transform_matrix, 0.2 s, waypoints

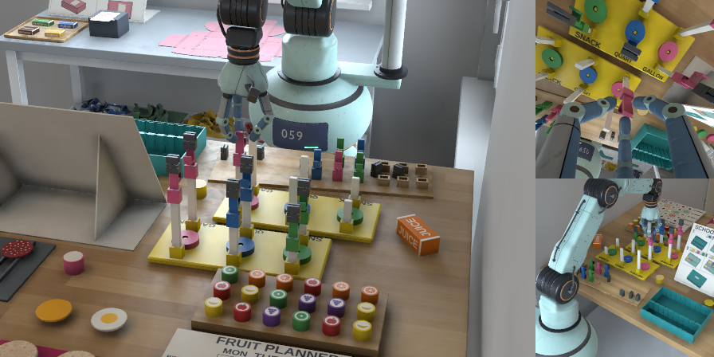R 578 -24 203, -1 -2 -100, -6 -100 2, 28, tips 0 -22 146, 19 11 146, -19 11 146. Base. Camera 1990 338 862, -87 -19 -46, -22 98 1
matrix: 0.998 -0.063 -0.010 0.578 -0.063 -0.998 -0.018 -0.024 -0.009 0.018 -1.000 0.203; gripper: 0.028; thumb: 0.000 -0.022 0.146; index: 0.019 0.011 0.146; middle: -0.019 0.011 0.146
base: 0.000 0.000 0.000

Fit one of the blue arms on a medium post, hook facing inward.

matrix: 0.998 -0.063 -0.009 0.575 -0.063 -0.998 -0.018 -0.022 -0.008 0.018 -1.000 0.224; middle: -0.019 0.011 0.147
